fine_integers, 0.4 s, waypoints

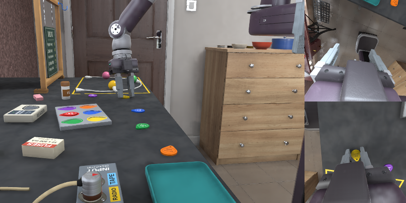R 524 -310 16, -4 26 -96, 98 18 0, 31. L 361 288 203, 0 0 -100, 0 -100 0, 94. Camera 704 541 207, -30 -92 -24, -95 31 2
52422,-30978,1576,-18804,-22464,-2570,3075,36135,28761,20287,31413,-2,-33,9400

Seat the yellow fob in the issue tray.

54286,-27743,3765,-21416,-20495,-2351,2275,36129,28759,20292,31410,-2,-16,9400
